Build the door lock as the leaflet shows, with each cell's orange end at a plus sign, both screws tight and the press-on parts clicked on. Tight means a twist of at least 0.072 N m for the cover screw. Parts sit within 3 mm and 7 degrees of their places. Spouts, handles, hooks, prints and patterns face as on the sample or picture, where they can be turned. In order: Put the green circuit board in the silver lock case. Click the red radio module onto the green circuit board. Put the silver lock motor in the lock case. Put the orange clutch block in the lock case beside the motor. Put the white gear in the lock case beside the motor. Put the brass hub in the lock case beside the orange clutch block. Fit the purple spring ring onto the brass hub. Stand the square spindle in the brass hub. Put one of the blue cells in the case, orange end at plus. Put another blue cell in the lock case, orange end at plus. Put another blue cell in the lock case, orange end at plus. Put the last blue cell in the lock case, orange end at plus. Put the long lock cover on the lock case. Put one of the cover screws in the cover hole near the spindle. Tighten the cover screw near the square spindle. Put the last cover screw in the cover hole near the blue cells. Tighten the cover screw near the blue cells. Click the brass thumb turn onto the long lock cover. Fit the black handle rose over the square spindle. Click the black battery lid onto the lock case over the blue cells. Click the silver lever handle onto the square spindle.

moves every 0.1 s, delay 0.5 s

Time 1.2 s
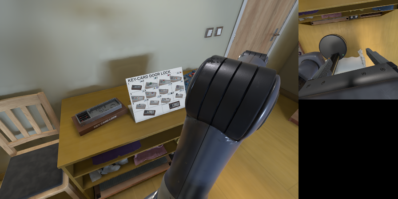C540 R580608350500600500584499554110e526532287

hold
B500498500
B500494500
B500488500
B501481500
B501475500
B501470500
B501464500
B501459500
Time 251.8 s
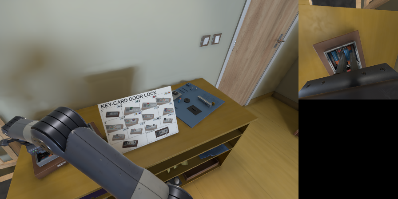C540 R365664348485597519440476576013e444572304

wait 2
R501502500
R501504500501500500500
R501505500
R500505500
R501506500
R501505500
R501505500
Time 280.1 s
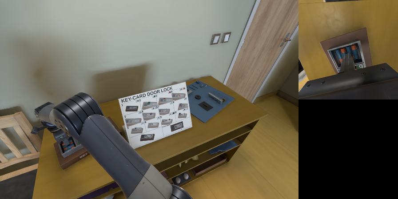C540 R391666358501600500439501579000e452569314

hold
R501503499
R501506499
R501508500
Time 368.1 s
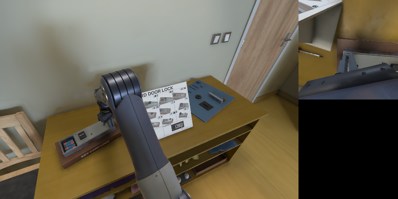C540 R444665386500600500449500414008e479557327

R501500500500451500500
R500500499500450501500
R500500499500450501500
R500500499500449500500
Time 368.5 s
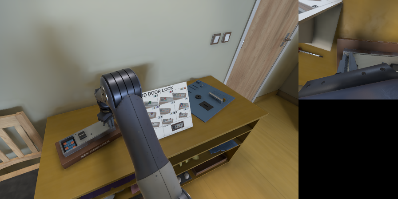C540 R444665387500600500455500411012e480557327

R501500500500449500500
R501500500500450500500
R501500499500450500500
R500500499500450500500
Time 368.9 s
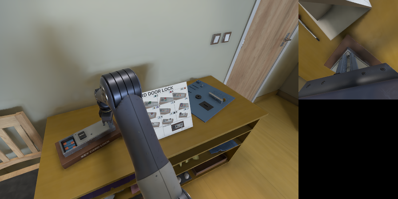C540 R444665387500600500516500401012e480557327

R500500499499449500500
R501500500499450500500
R501500499500450501500
R501500499500449501500
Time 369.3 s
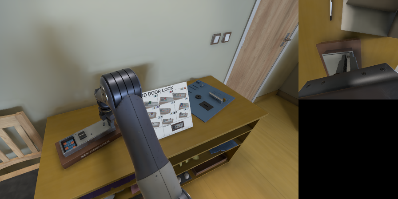C540 R444665387500600501585500447012e480557327

R501500500500450500500
R500500500500453500500
R500500500500471500500
R500500500500490500500
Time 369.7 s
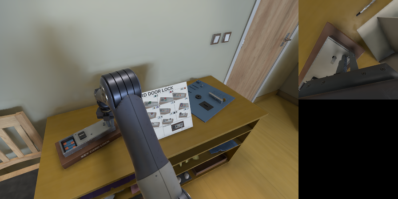C540 R444665387500600500599500512012e479558327

hold
hold
R500500500501522501496
R500500500501543500500
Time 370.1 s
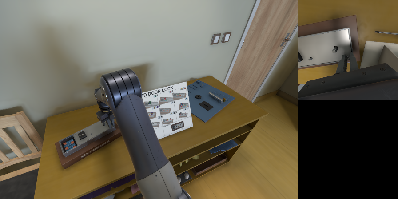C540 R444665386500600500561500579012e479558327

R501500499500551500496
R501500499499550500497
R501500499500550500500
R501500499500551500500
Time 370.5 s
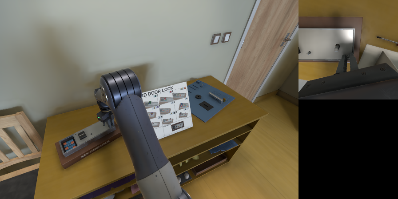C540 R444665387500600500560500580012e479557327

R500500499500550500500
R500500499500550500500
R500500499500550500500
R499500499500551500500
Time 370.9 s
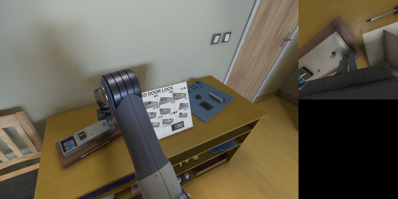C540 R444665387500600500599500516008e480557327

R499500499500551500500
R499500499500551500500
R499500500500551500500
R498500500500550500500
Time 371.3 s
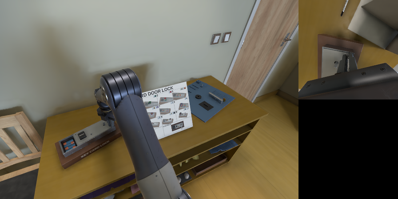C540 R444665387500600500588500452008e479557327

R498500500500551500500
R498500500500548500500
R498500501500529501500
R499500501501510501500
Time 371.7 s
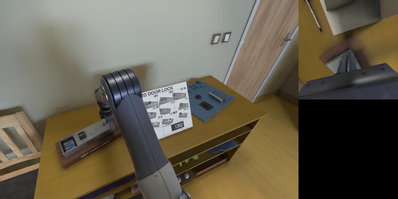C540 R444665386500600500530500404008e480557327

hold
hold
R499500501500478501504
R499500501500457501500
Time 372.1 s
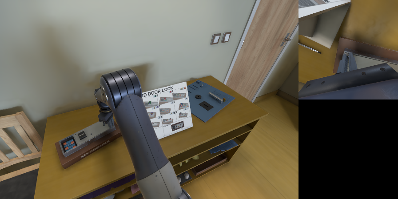C540 R444665386501600500452500412008e479557327

R498500501500449501500
R500500500500449500500
R500500499500449500500
R500500499500450501500
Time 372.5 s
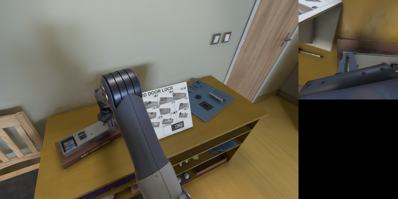C540 R444665386500600500452500412008e480557327

R500500500500449501500
R501500500500450500500
R501500499500450500500
R501500499500449501500
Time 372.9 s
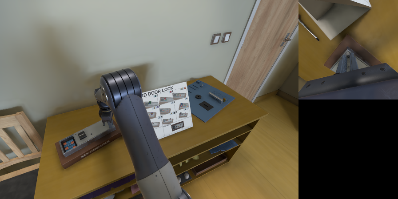C540 R444665387500600500525500403012e479557327

R501500499499450500500
R501500500500450500500
R500500500500449500500
R501500499500450500500
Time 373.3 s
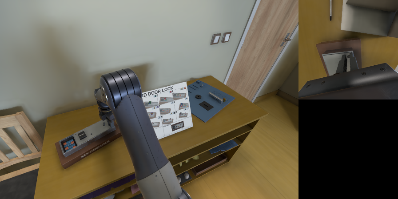C540 R444665387500600500580500439012e479557327

R501500499500449500500
R501500499500453500500
R500500499500471500500
R501500499500489500500
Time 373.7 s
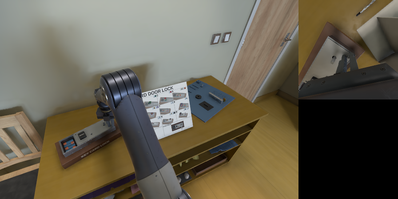C540 R444665387500600500598500521012e479557327

R501500499
hold
R501500500500504500496
R501500500500522500500
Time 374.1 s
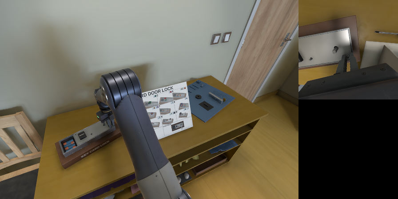C540 R444665387500600500565500576012e480557327

R501500500500540500497
R501500500500548500500
R501500499500551500500
R500500499500551500500
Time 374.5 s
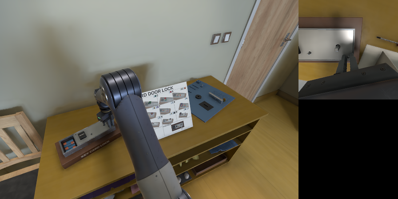C540 R444665387500600500558500582012e480557327

R500500499500551500500
R500500499500550500500
R500500499500550500500
R500500499500551500500
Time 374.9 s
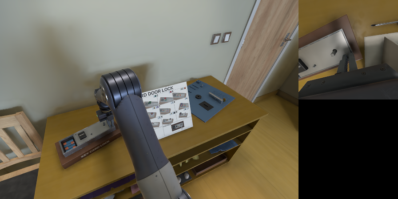C540 R444665387500600500594500535008e480557327

R500500499500551500500
R499500500500550500500
R499500500500550500500
R499500500500550500500
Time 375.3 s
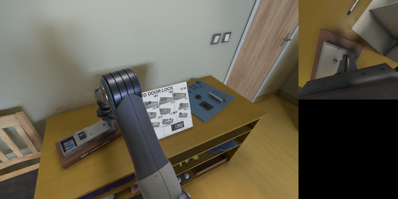C540 R444665387500600500592500461008e480557327

R499500500500550500500
R499500500500550500500
R499500500500547500500
R499500501500529500500
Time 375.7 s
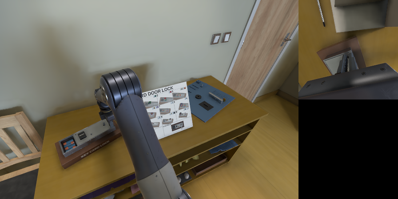C540 R444665386500600500538500408008e479557327

R499500501500511500500
hold
hold
R499500501500478501504
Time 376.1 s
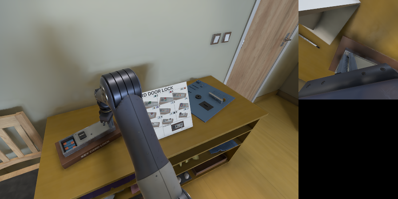C540 R444665386500600500473500404008e480557327

R499500501500457501500
R500500500500450501500
R500500499500450501500
R500500499500449501500
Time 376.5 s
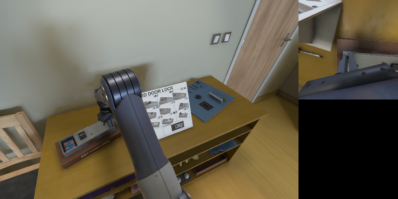C540 R444665386501600500449500414008e479557327

R500500500500450500500
R501500500500450500500
R501500499500449501500
R500500499500450501500
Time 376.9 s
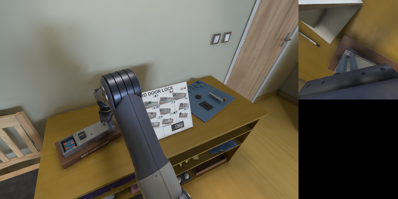C540 R444665387500600500507500400012e480557327

R500500499500449500500
R501500500500449500500
R501500500500450500500
R501500499500450500500
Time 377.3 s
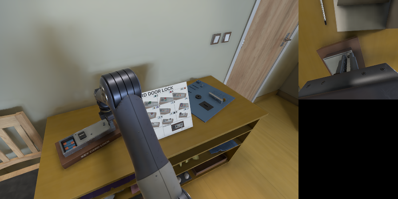C540 R444665387500600500567500426012e479557327

R501500499500449500500
R501500499500449500500
R501500499499454500500
R500500500500471500500
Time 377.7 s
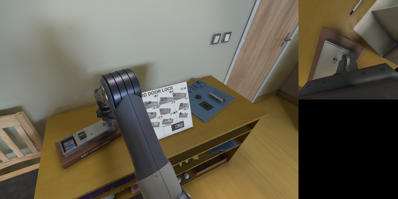C540 R444665387500600500600500502012e480557327

R500500500500489500500
hold
hold
R501500500500522501496
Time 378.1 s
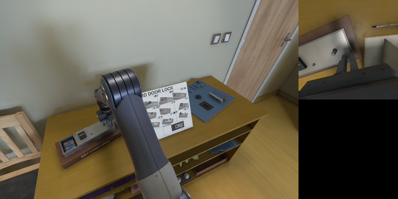C540 R444665387500600500577500564012e480557327

R501500500500543500500
R501500500500551500496
R501500499500551500497
R501500499500551500500
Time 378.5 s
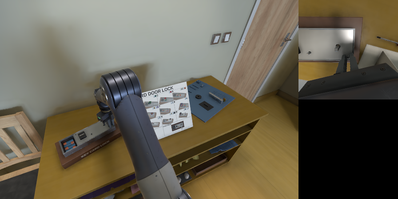C540 R444665386500600500557500582012e479557327

R500500499500550500500
R500500499500551500500
R500500499500551500500
R500500499500551500500
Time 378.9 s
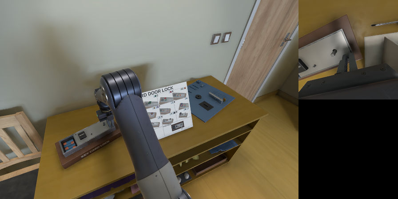C540 R444665387500600500594500535009e480557327

R500500499500550500500
R499500499500550500500
R499500500500551500500
R499500500500551500500
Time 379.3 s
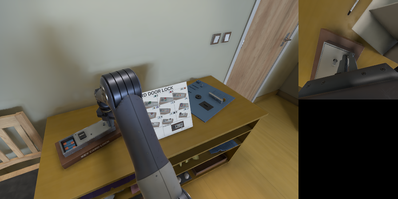C540 R444665387500600500592500460008e480557327

R499500500500551500500
R499500500500551500500
R499500500500547500500
R499500501500529500500
